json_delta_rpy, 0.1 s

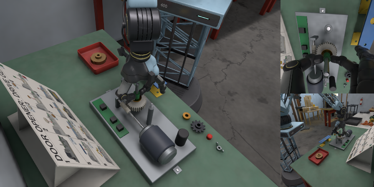R 717 83 105, 0 1 -100, -91 42 0, 16, tips 0 -22 157, 30 94 177, 0 17 160, -30 95 176. Camera 1167 286 676, -61 -26 -75, -46 89 7

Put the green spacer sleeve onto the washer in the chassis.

{"arm": {"grip": 0.01, "thumb": {"thumb_x": 0.0, "thumb_y": -2.2, "thumb_z": 1.1}, "middle": {"middle_x": 0.0, "middle_y": 2.9, "middle_z": 1.3}}}
